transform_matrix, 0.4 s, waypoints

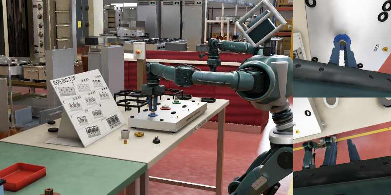R 384 -362 1010, -1 -1 -100, 0 -100 1, 27. L 552 178 913, 0 0 -100, -100 6 0, 12. Base. Camera -252 2116 1362, 39 -90 -18, -92 -40 0
right matrix: 1.000 -0.004 -0.008 0.384 -0.004 -1.000 -0.012 -0.362 -0.008 0.012 -1.000 1.010; gripper: 0.027
left matrix: -0.057 -0.998 0.002 0.552 -0.998 0.057 0.001 0.178 -0.002 -0.001 -1.000 0.913; gripper: 0.012
base: 0.000 0.000 0.000

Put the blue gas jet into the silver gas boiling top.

right matrix: 1.000 -0.004 -0.009 0.384 -0.004 -1.000 -0.012 -0.362 -0.008 0.012 -1.000 1.009
left matrix: -0.790 -0.613 -0.004 0.552 -0.613 0.790 -0.001 0.177 0.004 0.002 -1.000 0.911; gripper: 0.008
